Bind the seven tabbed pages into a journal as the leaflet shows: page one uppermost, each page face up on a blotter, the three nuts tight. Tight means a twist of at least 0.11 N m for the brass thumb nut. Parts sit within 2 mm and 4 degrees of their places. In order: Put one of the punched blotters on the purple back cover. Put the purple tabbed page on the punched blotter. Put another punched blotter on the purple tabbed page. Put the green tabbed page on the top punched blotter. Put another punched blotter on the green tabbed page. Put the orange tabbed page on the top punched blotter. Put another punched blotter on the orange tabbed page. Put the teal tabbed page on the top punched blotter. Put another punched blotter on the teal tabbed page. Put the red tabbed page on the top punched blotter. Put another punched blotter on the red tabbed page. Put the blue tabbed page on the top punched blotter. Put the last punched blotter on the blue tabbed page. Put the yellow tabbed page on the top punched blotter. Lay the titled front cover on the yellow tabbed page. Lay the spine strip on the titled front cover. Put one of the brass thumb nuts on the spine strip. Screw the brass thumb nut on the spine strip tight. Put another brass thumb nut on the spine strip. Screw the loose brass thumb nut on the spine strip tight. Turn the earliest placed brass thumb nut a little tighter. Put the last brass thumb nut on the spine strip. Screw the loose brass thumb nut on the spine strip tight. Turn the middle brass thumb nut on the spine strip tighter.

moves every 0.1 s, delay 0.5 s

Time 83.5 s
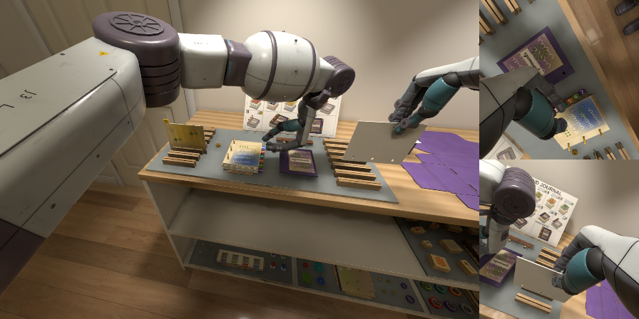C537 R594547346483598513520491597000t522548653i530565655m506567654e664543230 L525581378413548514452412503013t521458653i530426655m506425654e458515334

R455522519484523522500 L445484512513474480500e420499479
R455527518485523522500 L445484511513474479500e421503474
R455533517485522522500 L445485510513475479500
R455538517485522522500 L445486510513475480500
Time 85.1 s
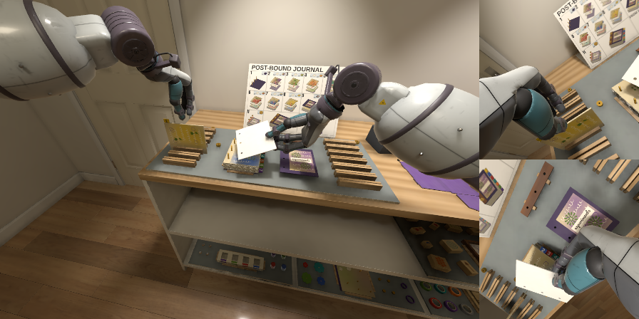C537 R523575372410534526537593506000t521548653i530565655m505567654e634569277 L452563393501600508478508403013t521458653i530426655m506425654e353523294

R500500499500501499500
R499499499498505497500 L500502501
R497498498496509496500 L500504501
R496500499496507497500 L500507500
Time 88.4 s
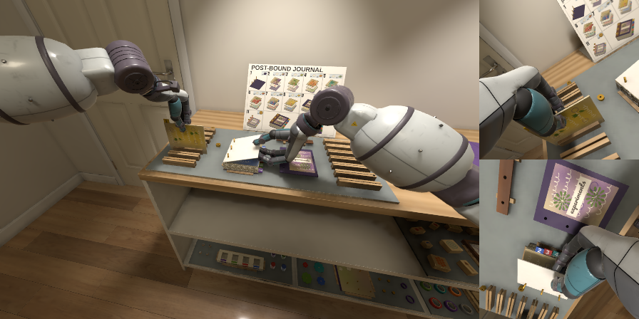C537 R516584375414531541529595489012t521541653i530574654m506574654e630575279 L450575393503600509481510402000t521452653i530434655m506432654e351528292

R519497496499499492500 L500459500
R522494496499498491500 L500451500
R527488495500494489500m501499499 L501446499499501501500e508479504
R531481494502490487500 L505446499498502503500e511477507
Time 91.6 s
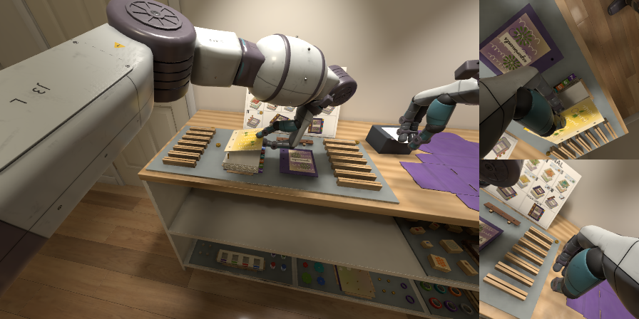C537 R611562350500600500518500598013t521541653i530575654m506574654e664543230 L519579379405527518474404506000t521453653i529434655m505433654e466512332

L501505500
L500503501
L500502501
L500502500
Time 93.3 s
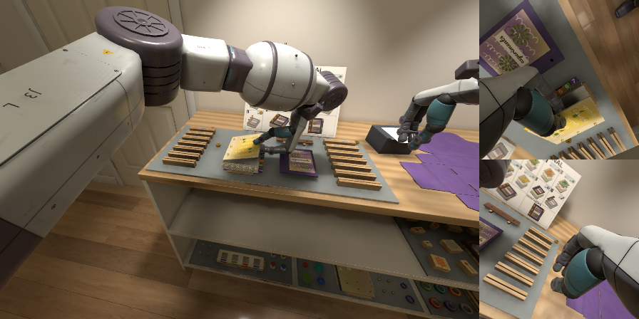C537 R611562350500600500518500598013t521541653i530575654m506574654e664543230 L517586379407533518467406504000t521453653i529434655m506433654e460515334

Rt498474483
Rt501489490i500510493m500512492
Rm500504497
hold
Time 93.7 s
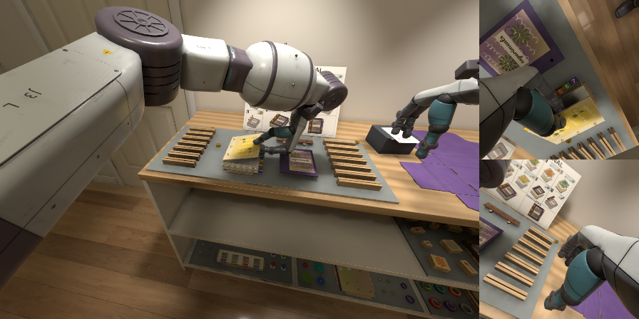C537 R611562350500600500518500598106t520496653i530627650m505617653e664543230 L517586379407533518467406504000t521453653i529434655m506433654e460515334

Rt500502501i500498502m500498502 Lt500492498i500506498m500503499
Rt500505504i500494505m500495505 Lt500497499i500502499m500501499
Rt500505504i500494505 Lt500501500i500499500m500499500
Rt500504504i500495505m500495505
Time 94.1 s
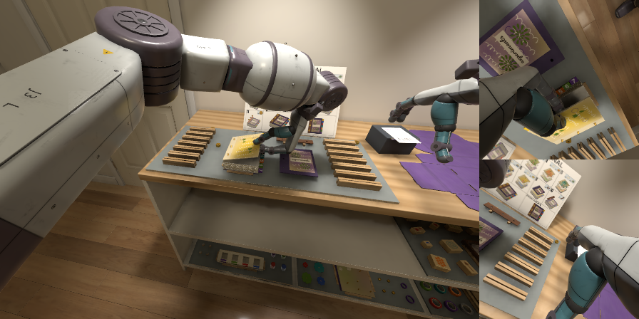C537 R611562350500600500518500598119t520456631i529657633m506659632e664543230 L517586379407533518467406504000t521453653i529434655m506433654e460515334

Rt500503504i500499501m500499501 Li500499500m500499500
Rt500503502i500499501m500499501 Lt500501500i500499500m500499500
Rt500501500i500499501m500498501 Lt500503500i500497500m500497500
Rt500501501i500499501m500499501 Lt500505500i500493500m500495500
Rt500505503i500496502m500498501 Lm500495500
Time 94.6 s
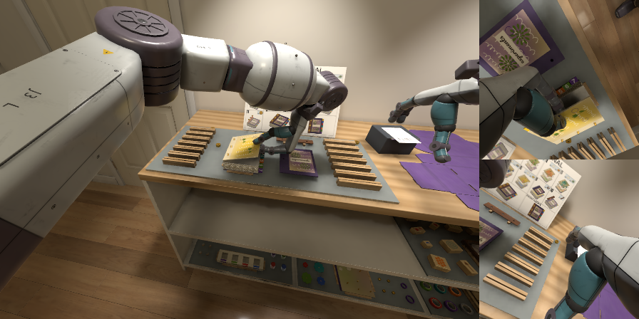C537 R611562350500600500518500598119t521460633i529654635m506656636e664543230 L517586379407533518467406504000t521454653i529434655m506433654e460515334

Rt500501501i500499500m500499500 Lt501502500
Rt500499500i501500500m500499501 L501501500m500496501
R500500500 L503501499500500499500m499496501
R499500500 L506500499499500497500m499496501
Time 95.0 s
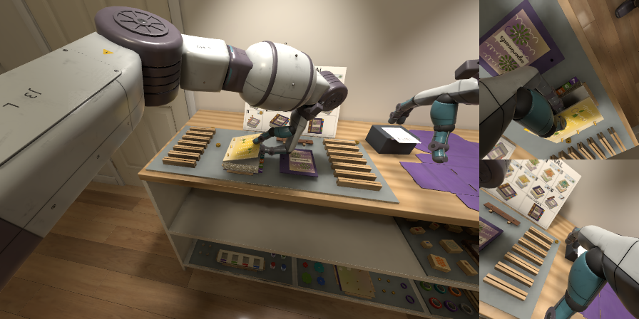C537 R611562350500600500518500598119t521463636i529653637m506654638e664543230 L517586379407533518467406504004t521455653i529432655m506431654e460515334

R494502502t500499500 L510499498499500495500m499497501e501497499
R487504505e498499508 L513498498499500494500m500500501
R476508510501500500500 L516497497499500493500m501501500
R466509514 L515493497499499491500
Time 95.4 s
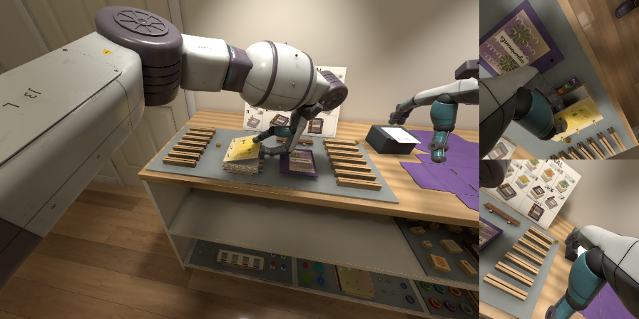C537 R611562350500600500518500598119t522465638i530651638m506652639e664543230 L517586379407533518467406504012t521459653i529425655m506428654e460515334

R455515517 L506486497499498490500
R449516520 L493477500500496489500
R445517521501500500500 L477468502502493487500
R444517522 L463463503503491486500e440481497
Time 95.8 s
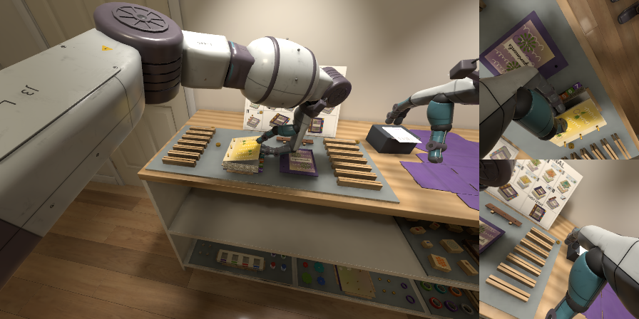C537 R608562351500600500518500598119t522463638i530651638m506652639e663543232 L521585378409539518462408505014t522459653i529425655m505424655e460514333

R444517521e475506545 L451467504503489484500e427484493
R445516521e473505544 L444476504503488483500e419492490
R449516520501500499500e473506540 L438488505504486482500e412502485
R453518518 L436495506504485481500e411510480
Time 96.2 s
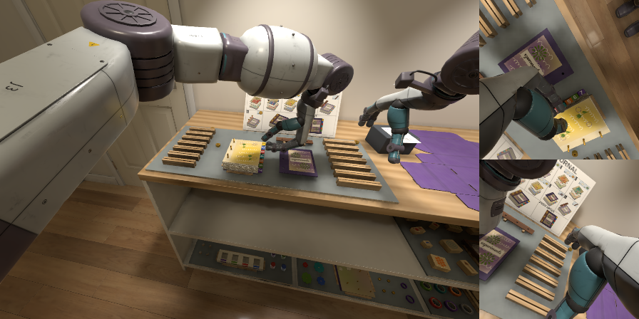C537 R591568357500600501518499598119t522463638i530651638m506652639e658546245 L524581377415551515449414505014t522459653i529425655m506425655e455512333

R462520514501500500500 L434500505504485481500e410516473
R472520511 L434501505504486480500e414518467
R483520507 L433501504504486480500e417523461
R490517504 L432501504504485480500e421527455
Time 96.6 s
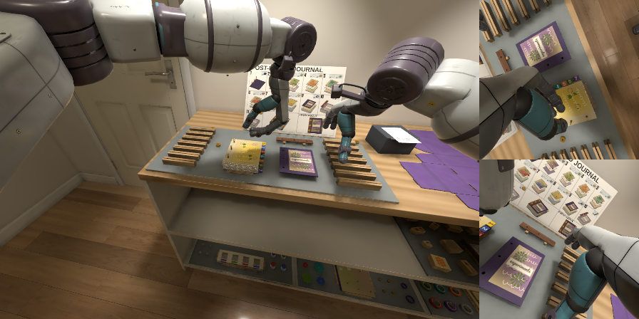C537 R568575367499600502518498598119t522463638i530651638m506652639e648549265 L507568378427568506432427492014t522459653i529425655m506425655e426506331

R496514501501500500500 L430502504504485480500e426528449
R499511500 L431503504504485480500e432528444
R500505500 L434503504504486481500e443528446
R500501500 L439502503504487482500e453524448
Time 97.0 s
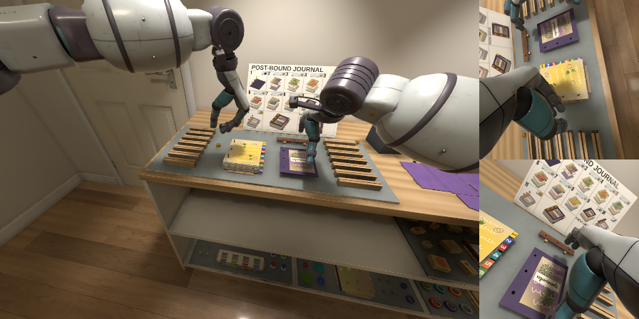C537 R552583373500600502518498598119t522463638i530651638m506652639e638552277 L481568380448586498418450472014t522459653i529425655m506425655e389511320

L450502502504489485500e465518456
L463502502503492489500
L480502502501495494500
L493501501
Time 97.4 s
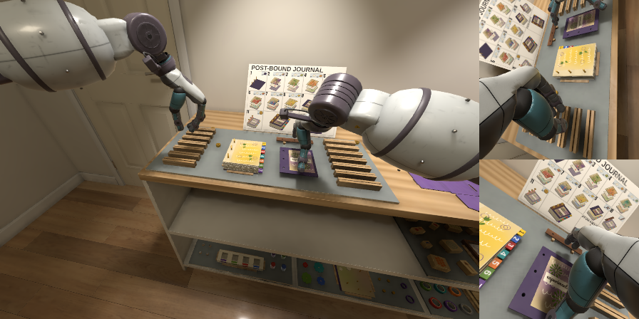C537 R549589374500600503518497598119t522463638i530651638m506652639e637556278 L453569382476597496416477452014t522459653i529425655m506425655e358522299

hold
hold
hold
Lt499503501i500495501m500503498
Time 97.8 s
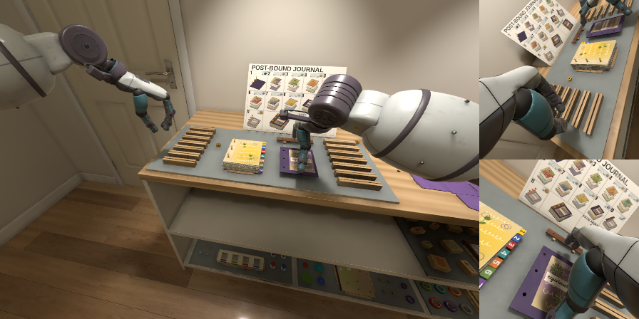C537 R549589374500600504518496598119t522463638i530651638m506652639e637556278 L433570383499600499422498438014t522459653i529425655m506425655e343530281

Lt499518503i498478503m500514486
Lt500533503i495464502m501522464
Lt501547499i494454497m502517452
Lt501537497i494466495m502504457
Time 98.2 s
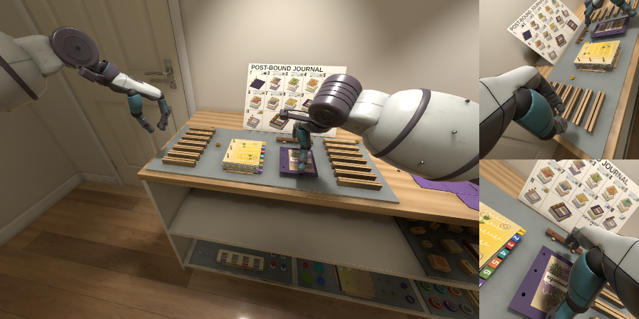C537 R549589374500600504518497598119t522463638i530651638m506652639e637556278 L431570383500600499423500436014t522459653i529425655m506425655e341531279

Lt500524495m501499474
hold
Lt500504499
hold
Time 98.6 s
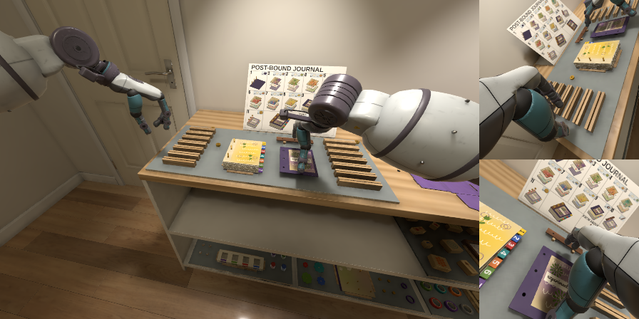C537 R549589374500600504518497598119t522463638i530651638m506652639e637556278 L431570383500600499423500436033t521475656i528404658m507440638e341531279

R500501500 Lt500492502i500502501
R500502500 Lt500488502i500505501
R500504500 L500501500t500486501i500509501
R500507500 L500502500t500490500i500510500
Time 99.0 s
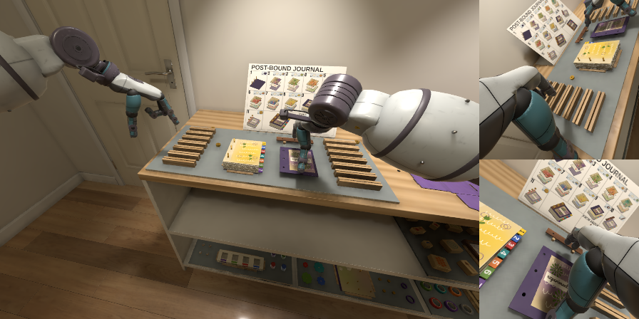C537 R549589374500600504518497598119t522463638i530651638m506652639e637556278 L431570383500600499423500436083t522512652i522373654m508445594e341531279

R500511500 L500502500t500497500i500505500
R500514501 Lt500498500i500504500
R500515501 L500501500t500496500m500500499
R500514500 L500502500t500491500i500507501m500500497
R500512500 Lt500499500i500502500m500499500
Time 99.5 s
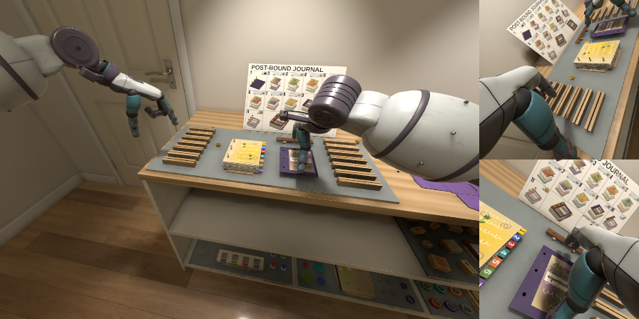C537 R549590374500600503518497598119t522463638i530651638m506652639e637556278 L431570383500600499423500436070t522503654i522379655m508446593e341531279

R500509500 L500501500m500500501
R500506500 L500501500
hold
R500501500499500500500 Lt500501500
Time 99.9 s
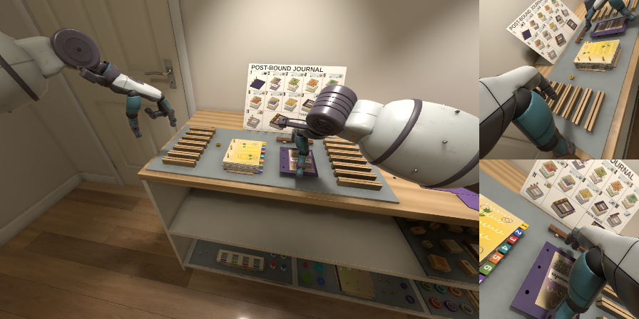C537 R549595374500600503518497598119t522463638i530651638m506652639e637558277 L431571383500600499423500436061t522497653i522386655m508446593e341531279

hold
hold
Rt500502502i500499501m500498502 L500501500t500499500i500501500
Rt500506504i500496504m500495505 Lt500496500i500504500
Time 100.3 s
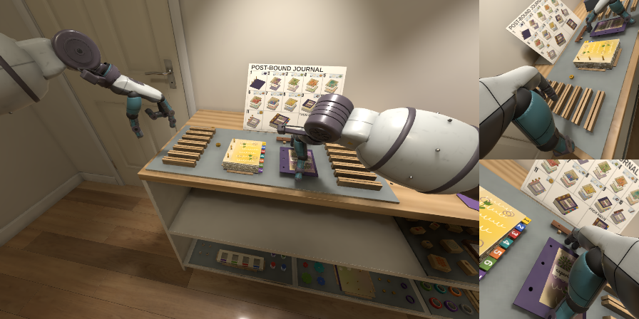C537 R549599374500600503518497598119t522463638i530651638m506652639e637560277 L431571383500600499423500436059t522496653i522388655m508446593e341532279

Rt500509506i500492507m500492507 L500501500t500492500i500508500
Rt500507505i500490508m500490508 L500501500t500491497i500510494
Rt500496497i500489508m500489507 L500502500t501490490i501511488
Ri500499500 Lt502490485i502510484
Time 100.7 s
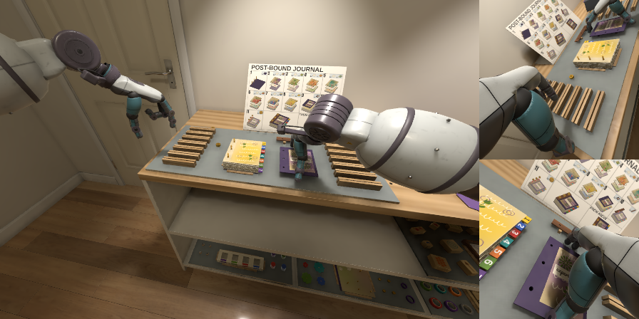C537 R549599374500600503518497598119t522463638i530651638m506652639e637560277 L431571383500600499423500436059t522496653i522388655m508446593e341532279

Rt500499498i499497500m500501498 L500502500t502491483i502509486
R500500500t500507504m500502498 Lt501493489i502509492
R500494500i500495502m500499499 L500501500t500493494i501509497
R499486500t500504502m500498501 L500501501i500503499
